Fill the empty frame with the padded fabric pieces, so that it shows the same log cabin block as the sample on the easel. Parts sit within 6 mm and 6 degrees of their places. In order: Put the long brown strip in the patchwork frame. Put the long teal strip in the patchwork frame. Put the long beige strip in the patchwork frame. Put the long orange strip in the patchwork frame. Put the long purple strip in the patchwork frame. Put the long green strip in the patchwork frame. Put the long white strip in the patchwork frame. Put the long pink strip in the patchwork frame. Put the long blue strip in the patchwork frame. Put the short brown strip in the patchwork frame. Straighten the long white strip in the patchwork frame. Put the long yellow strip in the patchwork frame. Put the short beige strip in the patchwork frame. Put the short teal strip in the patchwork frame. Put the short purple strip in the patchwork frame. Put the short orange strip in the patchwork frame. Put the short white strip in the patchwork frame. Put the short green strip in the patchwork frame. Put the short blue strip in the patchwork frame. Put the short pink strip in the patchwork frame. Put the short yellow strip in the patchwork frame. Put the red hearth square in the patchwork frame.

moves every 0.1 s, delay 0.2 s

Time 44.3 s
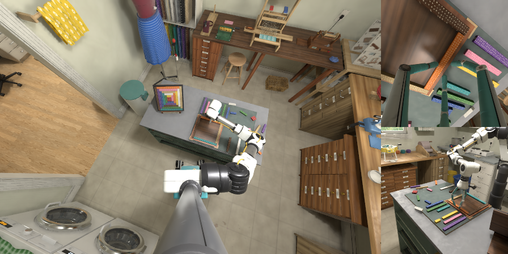C568 R540777384505599511530488595039t500475699i523513700m479513699e597704308

R481494555495480501500
R479497559495478501500
R479499560496478500500
R480501556496480500500
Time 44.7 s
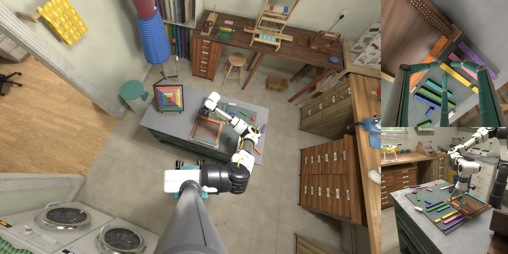C568 R535774399502600507513493599038t500475699i522513699m479513699e588700319

R482503550497482500500
R486505537498486500500
R491506525499490499500
R495504513
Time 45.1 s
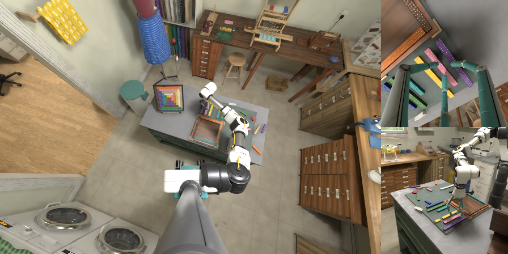C568 R528775417500600501489499599038t500475699i522513699m479513699e568694333

R498502505
R499500501501499500500
hold
hold
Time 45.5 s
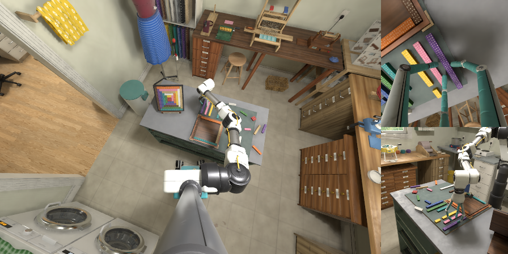C568 R527777423500600499481501598038t500475699i522513699m479513699e558691337

hold
R499507498
R499515498
R499518498
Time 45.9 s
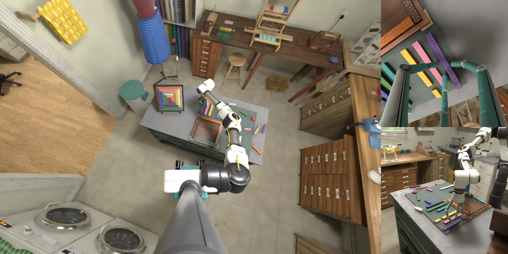C568 R527777424500600500480500598038t500475699i522513699m479513699e558691337

R499514499
hold
hold
R499500498
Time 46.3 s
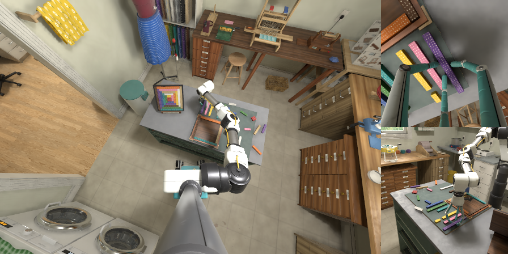C568 R527782424500600500481500598038t500475699i522513699m479513699e555693337

Rt500503500i498499500m502498500
Rt500505500i496498500m504497500
Rt500505500i496498500
Rt500505500i496498500m504498500
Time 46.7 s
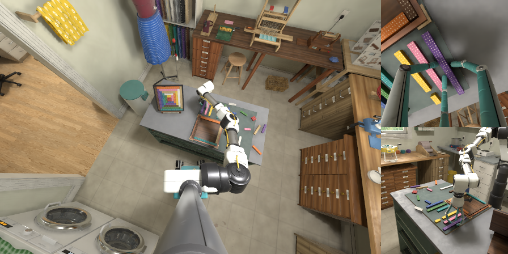C568 R526783424500600500480500598038t500475699i522513699m479513699e555693337

Rt500504500i496498500m504498500
Rt500501500i499499500m501500500
Rt500504498i494496498m506497498
Rt500507498i491494497m508496497
R500497499t500506498
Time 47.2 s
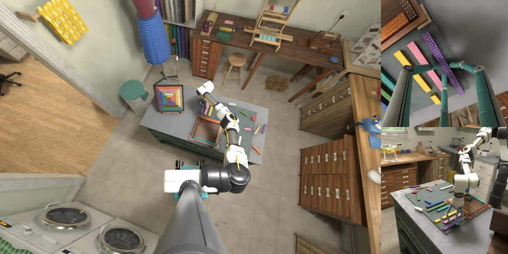C568 R526783424500600500480500598026t500482700i518511700m484509700e555693337

R499491499t500505499i490493497
R499484497m505500499
R498476491501500501500i491493497m505501499
R497472482502500503500e537500492
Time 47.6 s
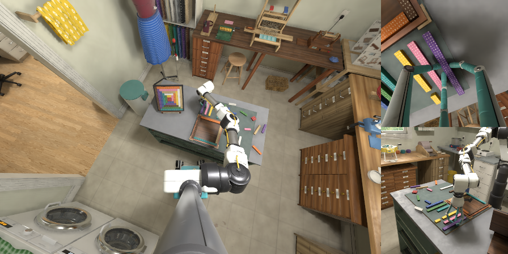C568 R527783424500600500481500598021t500484699i518511700m487506698e555693337

R495474468503500505500
R492478453503500507500
R489485439504500509500
R488489430505500511500m505502500
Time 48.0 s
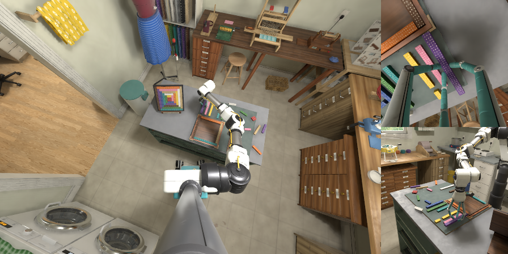C568 R526775419498600502481497598021t500484699i518511700m487506698e566693334

R487494425505499512500
R487497424505499513500i491494497m506497498e556515447
R486499424505499513500
R486502424505499512500
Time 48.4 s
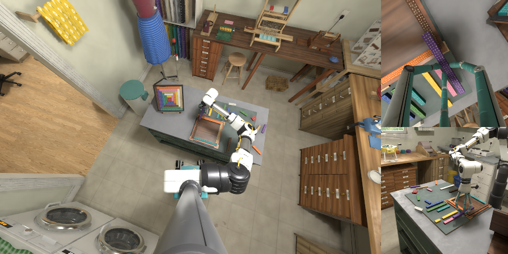C568 R521771399487599508481489598021t500485699i518511700m487507699e586700320

R486505429504500511500
R487507437504500510500m505500499
R490510452503500508500
R493511467502499506500
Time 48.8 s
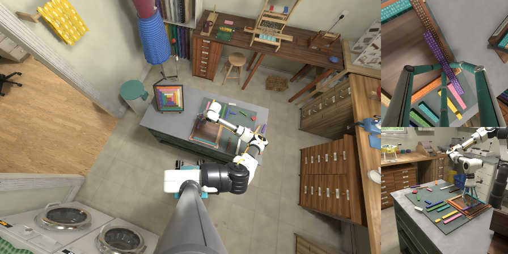C568 R516772376474595514482481597021t500485699i518511700m487505698e601704303

R496508481
R497504491
hold
hold
